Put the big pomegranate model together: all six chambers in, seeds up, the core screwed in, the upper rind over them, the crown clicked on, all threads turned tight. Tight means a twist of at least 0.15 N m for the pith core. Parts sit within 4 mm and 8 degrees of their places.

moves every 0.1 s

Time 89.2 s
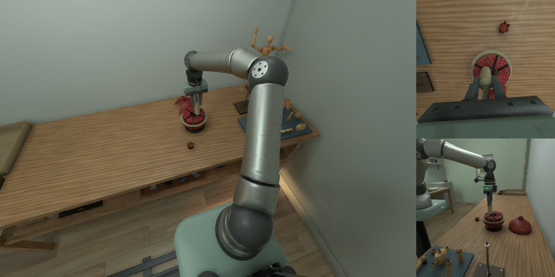C553 R485641415501600499405500468028e540560347

R485509508501493501500
R493508504
R498505501
hold
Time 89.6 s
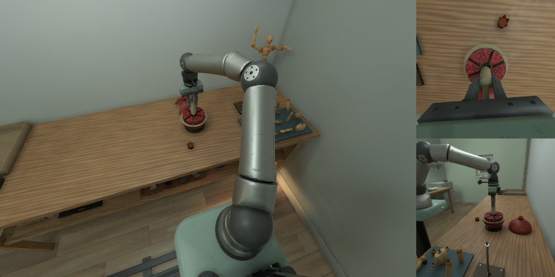C553 R480644417500600500407500462028e537563350

hold
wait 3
R500501500
R500502500500500499500
R500506501
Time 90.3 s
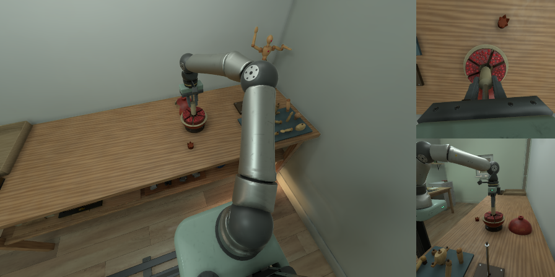C553 R480644417500600500407500462028e537563350

R500511501
R500515500
R500516500
R500516500
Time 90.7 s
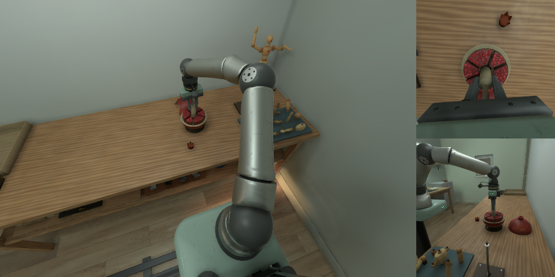C553 R480650417501600500407501462028e536566351

R500516500
R500514500
R501511500
R500507500
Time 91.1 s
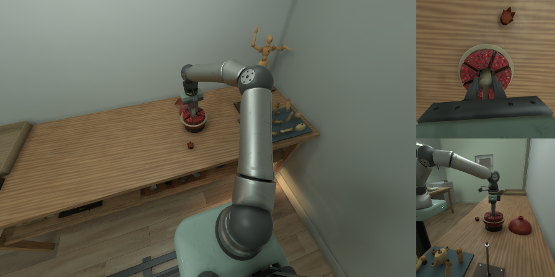C553 R480656417501600500407500462028e536568353

R500504500e502505502
R501502500
hold
hold
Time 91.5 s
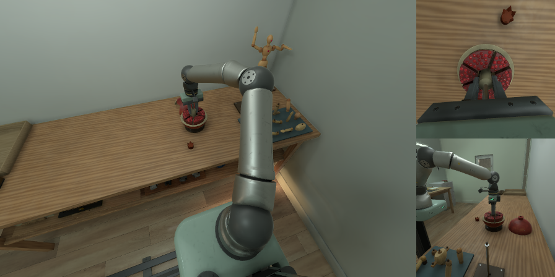C553 R480657417500600500407500462028e537569353

R500501500500523500500
R500501500500546500500
R500501500500553500500
R500501500500553500500
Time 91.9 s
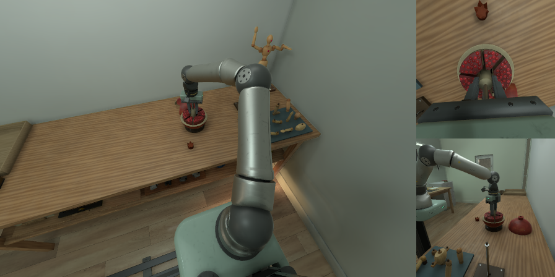C553 R480657417500600500401500516028e533566352

R500501500500553500500
R500501500500554500500
R500501500500554500500
R500501500500553500500e490494496
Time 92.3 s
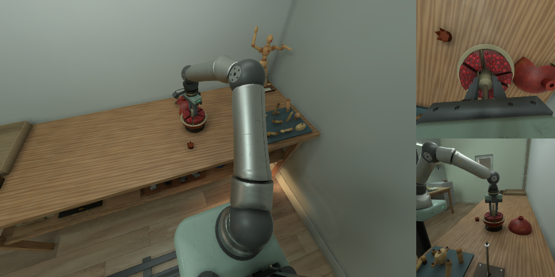C553 R480657417500600500445500584028e527562349

R500501500500553500500
R500501501500554500500
R500501501500554500500
R500501501500553500500
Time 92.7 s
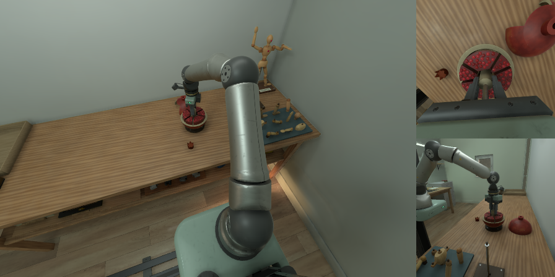C553 R480657417500600500525500597028e522559347

R500501501500553500500
R500501501500554500500
R500501501500554500500
R500501501500553500500
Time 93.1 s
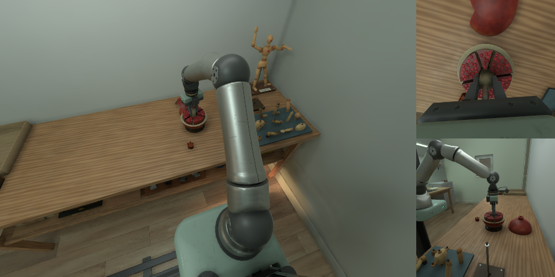C553 R480657417500600500588500547028e515557345

R500501501500553500500
R500501501500554500500
R500501501500554500500e488499497
R500501501500553500500
